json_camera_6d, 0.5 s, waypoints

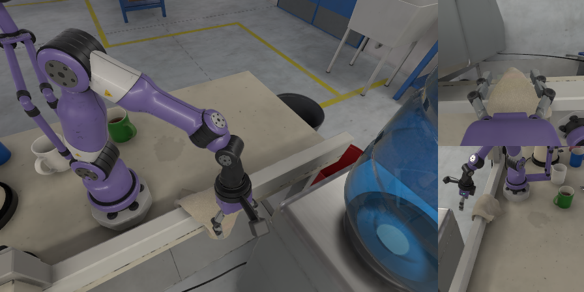R 38 176 486, 9 81 58, -88 34 -33, 70. Camera 585, 4 -65 -76
{"arm": {"position": [0.038, 0.176, 0.486], "rotation": [0.461, 0.485, -0.743, -0.882, 0.340, -0.326], "gripper": 0.070}}

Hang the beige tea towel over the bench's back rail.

{"arm": {"position": [0.000, 0.079, 0.468], "rotation": [0.464, 0.493, -0.736, -0.881, 0.343, -0.325], "gripper": 0.081}}
